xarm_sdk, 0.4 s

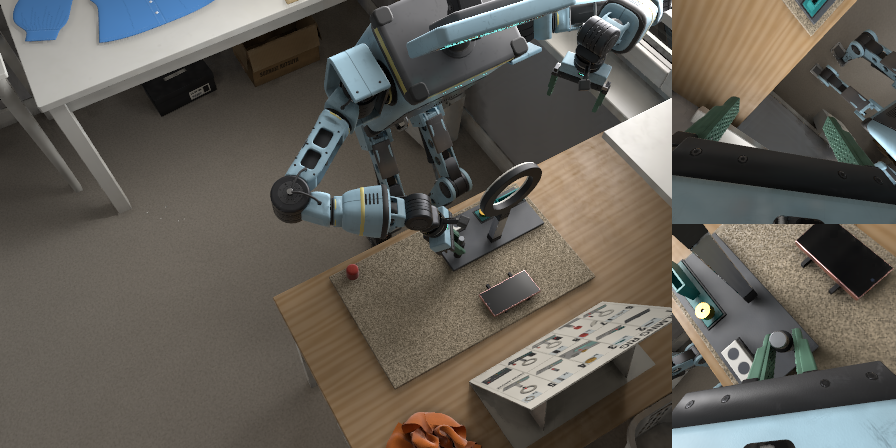R 475 -174 833, 29 50 -81, 86 -50 0, 23. L 342 239 1041, 0 0 -100, -86 -50 0, 110. Base. Camera 1033 -763 2267, -47 20 -86, 48 88 -5
right.set_servo_cartesian([475.0, -174.0, 833.4, 180.0, -35.5, 59.7])
right.set_gripper_position(175)
left.set_servo_cartesian([342.3, 239.1, 1040.8, -179.8, -0.1, -59.8])
left.set_gripper_position(850)
base.move(0.0, 0.0, 0.0)

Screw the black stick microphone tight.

right.set_servo_cartesian([475.2, -174.5, 832.9, 179.9, -35.5, 29.0])
right.set_gripper_position(0)
left.set_servo_cartesian([342.6, 239.0, 1040.4, -179.8, -0.1, -59.8])
